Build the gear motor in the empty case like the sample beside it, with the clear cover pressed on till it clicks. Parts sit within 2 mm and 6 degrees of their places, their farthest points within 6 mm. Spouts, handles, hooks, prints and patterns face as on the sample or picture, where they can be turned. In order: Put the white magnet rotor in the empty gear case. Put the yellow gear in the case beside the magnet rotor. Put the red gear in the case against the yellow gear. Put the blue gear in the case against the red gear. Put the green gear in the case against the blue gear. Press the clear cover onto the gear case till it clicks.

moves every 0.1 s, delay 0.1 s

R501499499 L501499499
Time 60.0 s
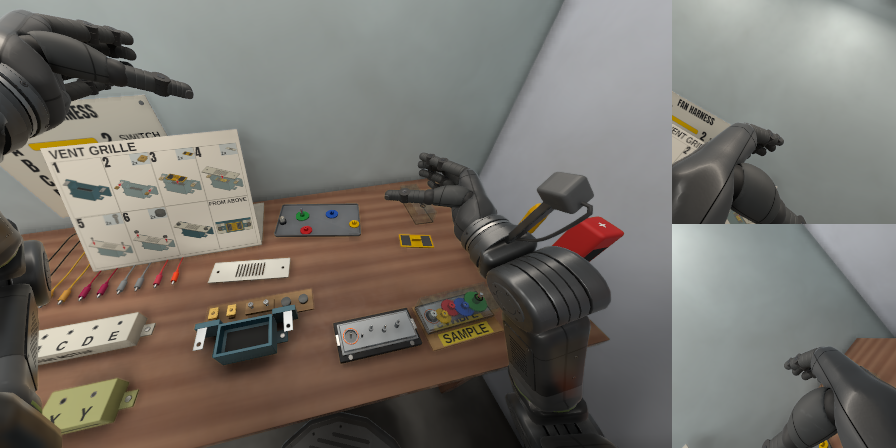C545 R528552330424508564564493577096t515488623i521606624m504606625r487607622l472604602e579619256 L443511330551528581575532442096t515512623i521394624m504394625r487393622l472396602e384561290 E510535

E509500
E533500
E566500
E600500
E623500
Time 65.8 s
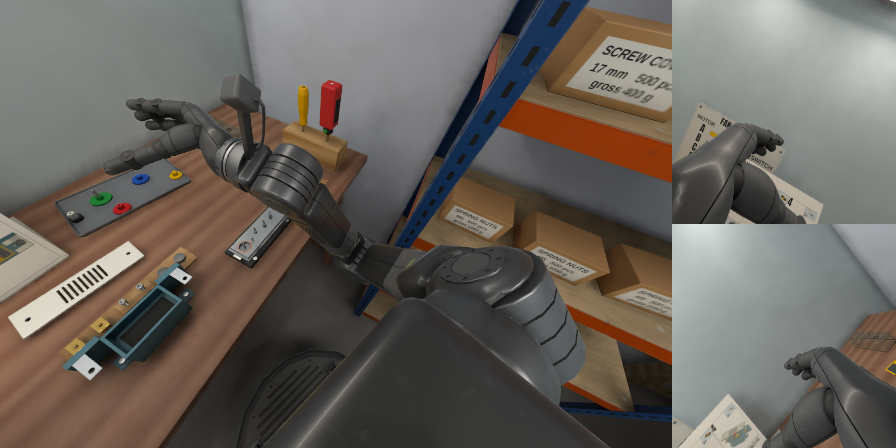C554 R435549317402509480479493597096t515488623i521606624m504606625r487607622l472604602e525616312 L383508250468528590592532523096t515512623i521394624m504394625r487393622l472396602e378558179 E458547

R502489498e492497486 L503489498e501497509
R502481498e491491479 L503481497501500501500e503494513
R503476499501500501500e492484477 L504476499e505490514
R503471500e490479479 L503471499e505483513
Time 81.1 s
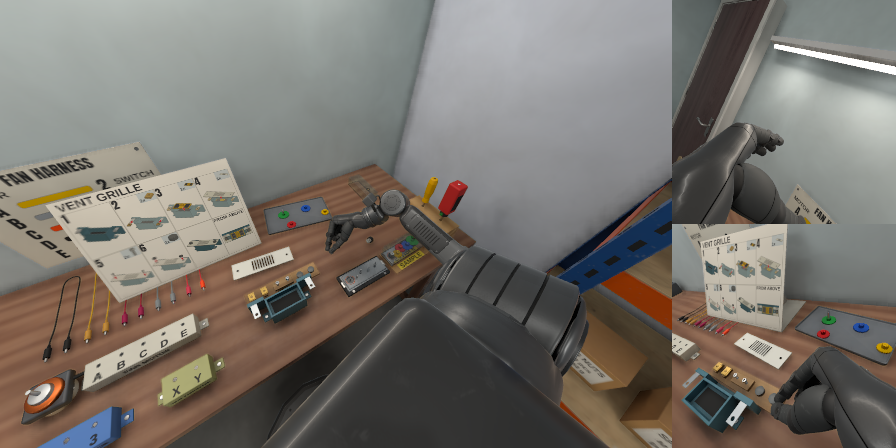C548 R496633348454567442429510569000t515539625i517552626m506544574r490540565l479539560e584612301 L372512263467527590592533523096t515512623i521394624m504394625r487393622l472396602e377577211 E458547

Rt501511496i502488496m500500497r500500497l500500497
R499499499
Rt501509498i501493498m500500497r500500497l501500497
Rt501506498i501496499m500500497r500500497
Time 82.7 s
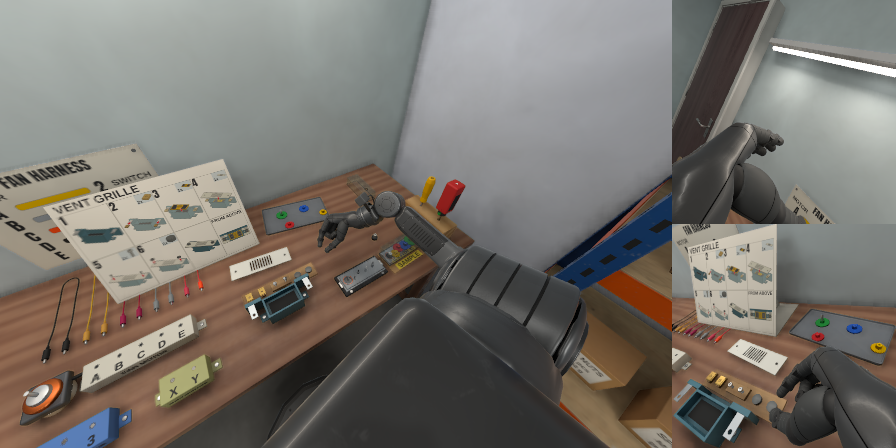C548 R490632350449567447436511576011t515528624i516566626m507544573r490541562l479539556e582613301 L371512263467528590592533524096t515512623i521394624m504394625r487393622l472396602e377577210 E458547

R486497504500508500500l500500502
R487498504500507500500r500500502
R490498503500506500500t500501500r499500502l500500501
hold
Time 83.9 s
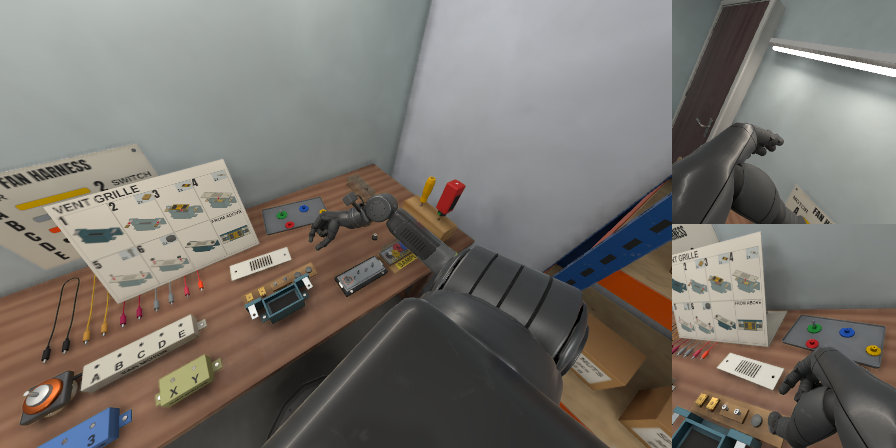C548 R484631352443567453444511582012t515528624i515567626m507544574r490540566l478539559e579615301 L371512263467528590592532523096t515512623i521394624m504394625r487393622l472396602e377577210 E458547

hold
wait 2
B503503500
B511512500
B521524500
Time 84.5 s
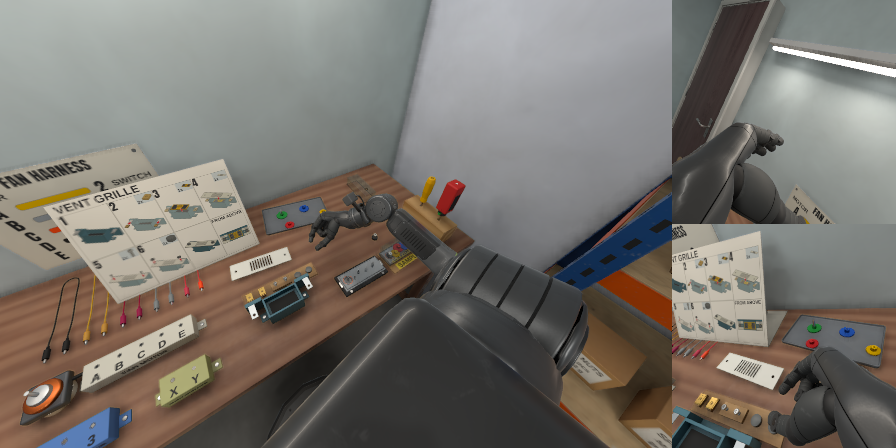C548 R484631352443567453444511582011t515529625i515567626m507544574r490540566l478539559e579615301 L371512263467528590592533524096t515512623i521394624m504394625r487393622l472396602e376577210 E458547

B530534500
B534539500
B533537500
B526529500
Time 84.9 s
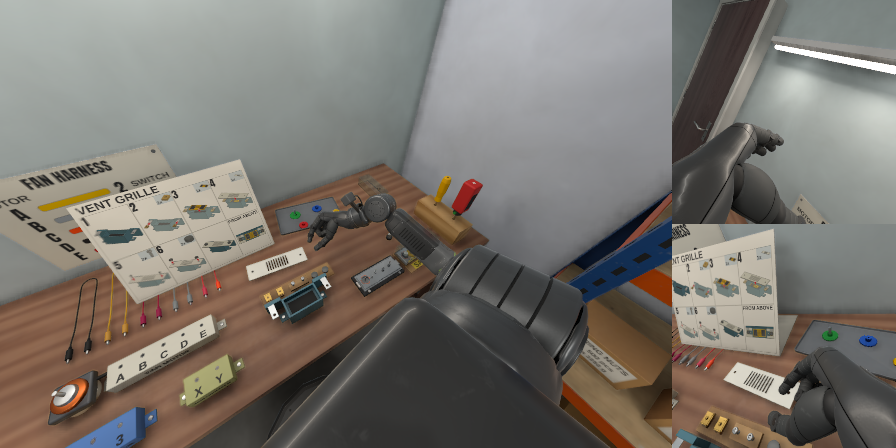C548 R483631352443567453444511582011t515529625i515567626m507544574r490540566l478539559e578615302 L370512262467528590592532524096t515512623i521394624m504394625r487393622l472396602e376578210 E458547

B515516500
hold
hold
hold
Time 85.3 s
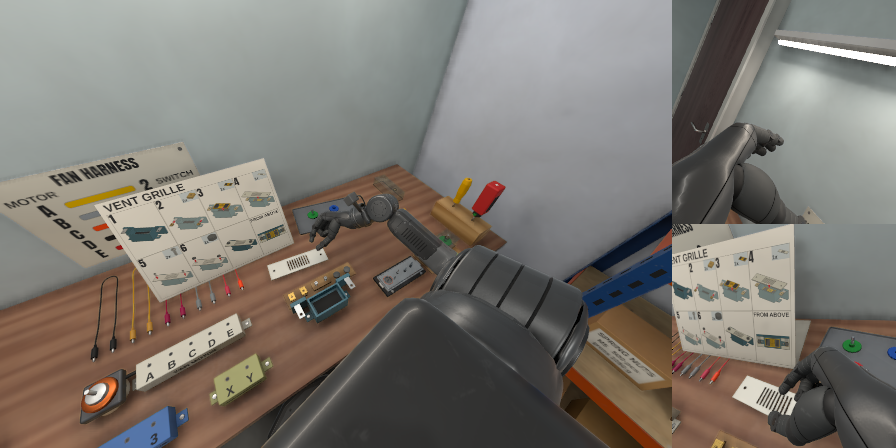C548 R486631352444568453444511582011t515529625i515567626m507544574r490540566l478539559e583615301 L372513263467528590592532523096t515512623i521394624m504394625r487393622l472396602e380576211 E458547

hold
hold
hold
hold
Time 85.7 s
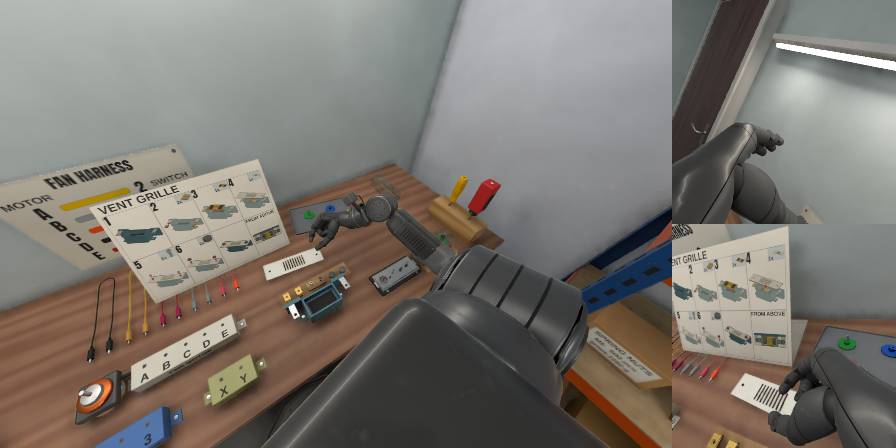C548 R484631352443567453444511582011t515529625i515567626m507544574r490540566l478539559e579615301 L371512263467528590592533524096t515512623i521394624m504394625r487393622l472396602e376577210 E458547

hold
hold
hold
hold
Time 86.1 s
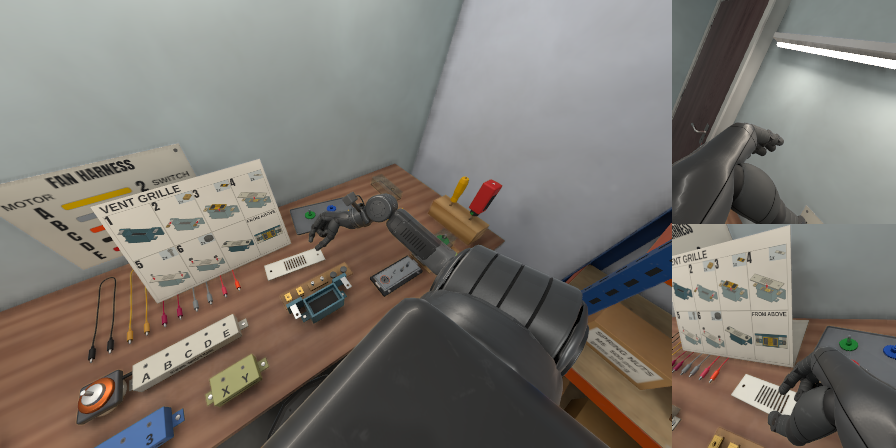C548 R484631352443567453444511582011t515529625i515567626m507544574r490540566l478539559e579615301 L371512263467528590592532523096t515512623i521394624m504394625r487393622l472396602e377577210 E458547

R511500504501501499500
R524501508502503498500
R538502513503504497500
R546503515504505496500
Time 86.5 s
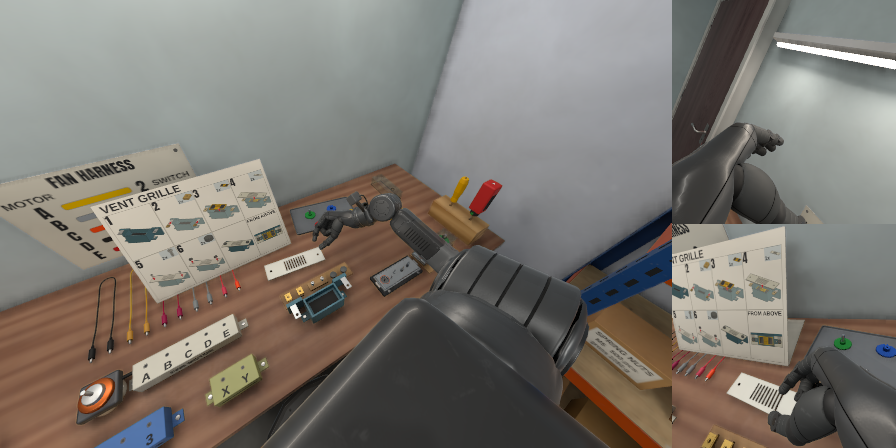C548 R490632354443569455446510584011t515529625i515567626m507544574r490540566l478539559e584613299 L371512263467528590592532523096t515512623i521394624m504394625r487393622l472396602e377577210 E458547

R551503517504506496500
R551502517504506495500
R551502517504506495500
R551502517504506495500
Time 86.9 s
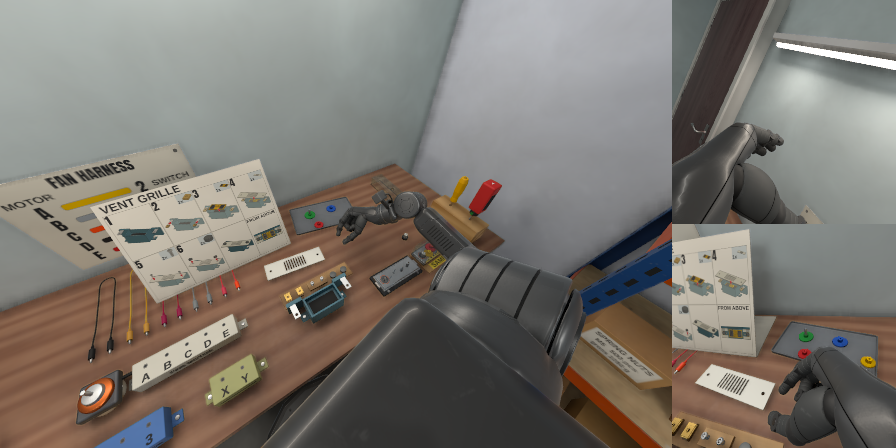C548 R507633360444574462453509588011t515529625i515567626m507544574r490540566l478539559e590610294 L371512263467528590592533523096t515512623i521394624m504394625r487393622l472396602e377577210 E458547

R551503517504506496500
R550503517504505496500
R550503517504505495500
R550503517504506495500
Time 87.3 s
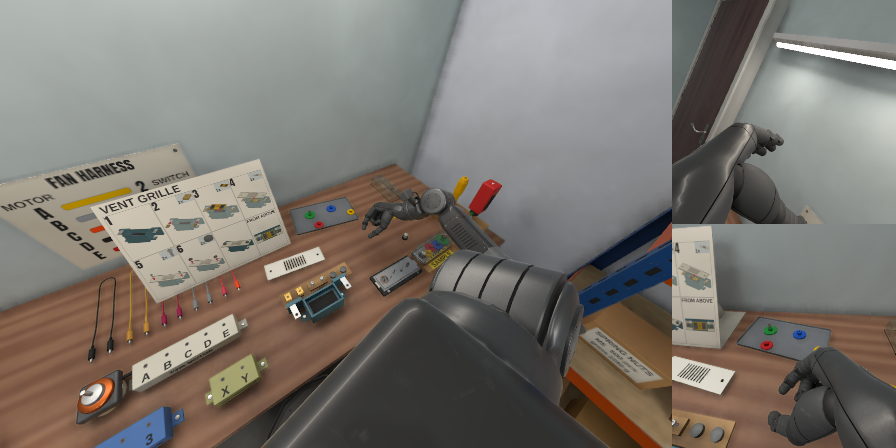C548 R528634367446579471460506591011t515529625i515567626m507544574r490540566l478539559e595607289 L371512263467528590592533523096t515512623i521394624m504394625r487393622l472396602e377577210 E458547

R550504518505506495500
R549506517505506496500
R549508517504505495500
R546510515503505496500
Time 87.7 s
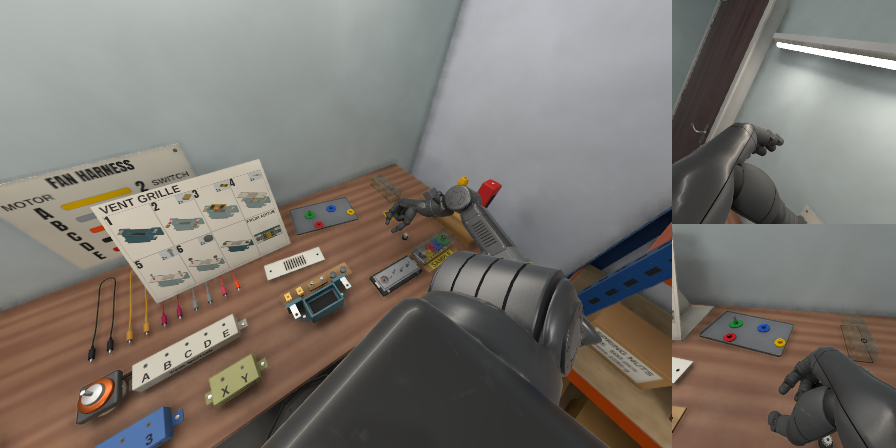C548 R548636374449583480468502595011t515529625i515567626m507544574r490540566l478539559e597605286 L371512263467528590592533523096t515512623i521394624m504394625r487393622l472396602e376577210 E458547

R535512512503504496500
R522514508
R509510504
hold
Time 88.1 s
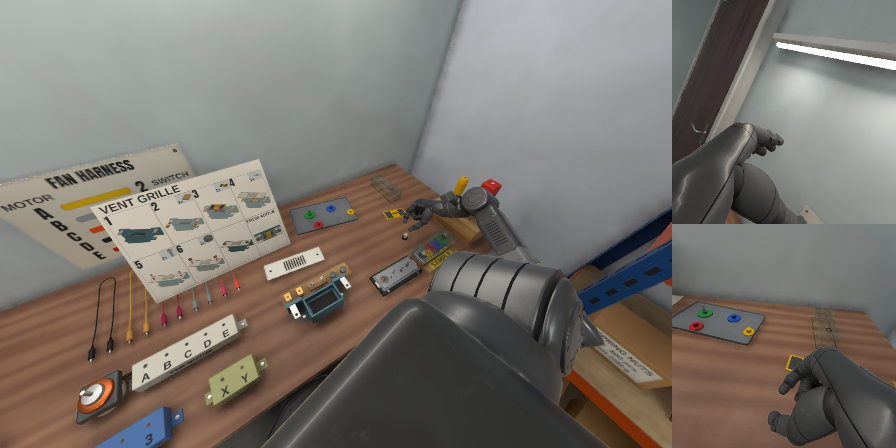C548 R563642380451586486473500596011t515529625i515567626m507544574r490540566l478539559e597605286 L371512263467528590592533523096t515512623i521394624m504394625r487393622l472396602e376577210 E458547

hold
hold
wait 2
R497498500
hold
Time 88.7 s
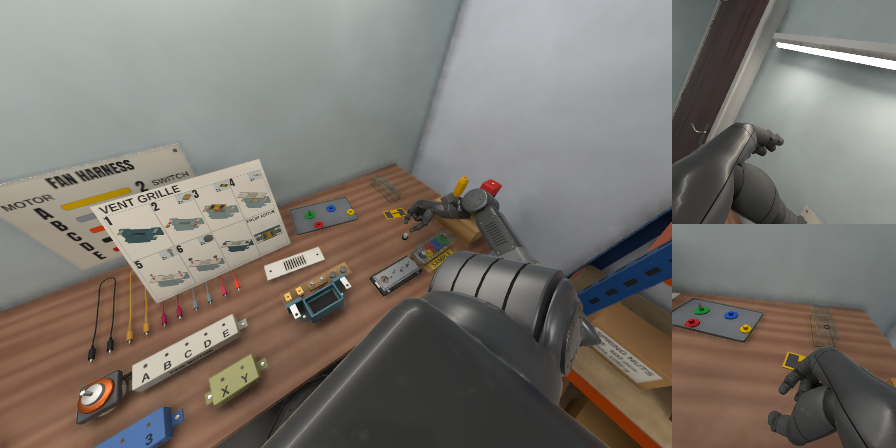C548 R563643380452586486473500596011t515529625i515567626m507544574r490540566l478539559e597605286 L371512263467528590592533524096t515512623i521394624m504394625r487393622l472396602e376577210 E458547

hold
hold
R499507500
R499515500
R499520500500501500500
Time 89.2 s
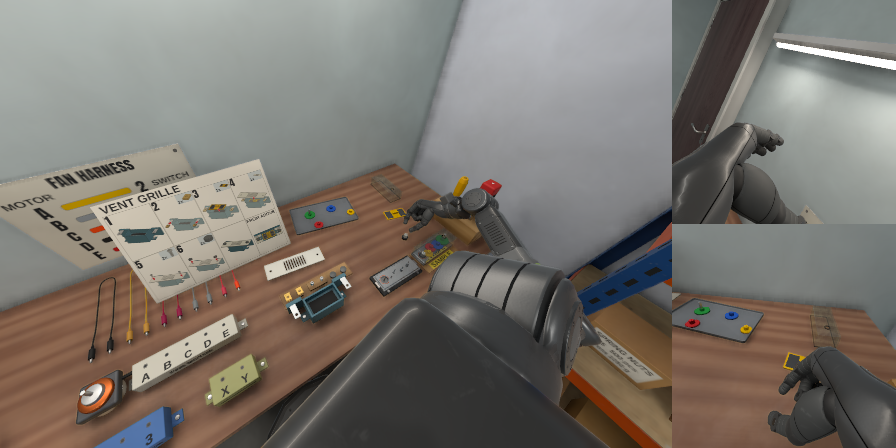C548 R563643380452586486473500596011t515529625i515567626m507544574r490540566l478539559e597605287 L371512263467528590592533524096t515512623i521394624m504394625r487393622l472396602e376577210 E458547

R499519500
R499517499
R499512500
R499509500
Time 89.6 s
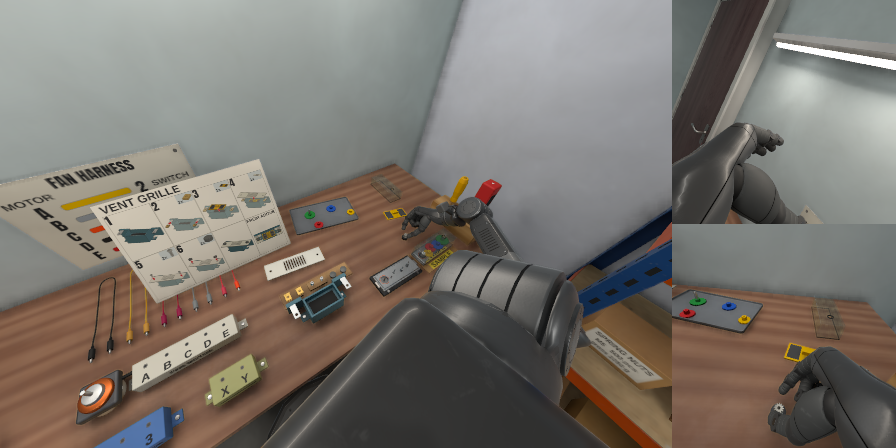C548 R563651380451586486474500596011t515529625i515567626m507544574r490540566l478539559e595608286 L371512263467528590592533523096t515512623i521394624m504394625r487393622l472396602e376577210 E458547

R499507500
R499505499
hold
hold
